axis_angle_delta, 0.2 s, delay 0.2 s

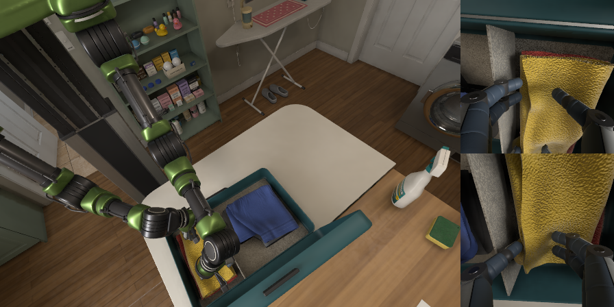R 534 130 65, 5 10 -99, -13 -99 -10, 42, tips 0 -31 145, 12 29 146, -12 29 146. L 685 111 66, -2 11 -99, -13 -99 -11, 42, tips 0 30 145, 12 -29 146, -12 -29 146. Base. Camera 872 154 895, -53 27 -81, 60 79 -13

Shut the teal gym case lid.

right position: 0.0 0.0 0.0; gripper: 2.0; thumb: 0.0 1.3 -0.3; index: 0.0 -1.0 -0.2; middle: 0.0 -1.0 -0.2
left position: 0.0 0.0 0.0; gripper: 4.0; thumb: 0.0 0.0 0.0; index: 0.0 0.2 0.0; middle: 0.0 0.1 0.0
base: 0.0 0.0 0.0
